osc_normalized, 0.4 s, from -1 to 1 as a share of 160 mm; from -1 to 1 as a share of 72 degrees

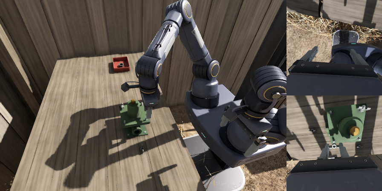R 448 -18 117, 0 0 -100, -10 -100 0, 33. L 220 220 173, 0 0 -100, 0 -100 0, 110. Base. Camera 607 440 641, -22 -72 -66, -96 29 0

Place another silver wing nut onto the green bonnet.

[0.027, 0.002, -0.046, 0.000, 0.000, 0.000, 0.68, 0.000, 0.000, 0.000, 0.000, 0.000, 0.000, -1.00, 0.000, 0.000, 0.000]
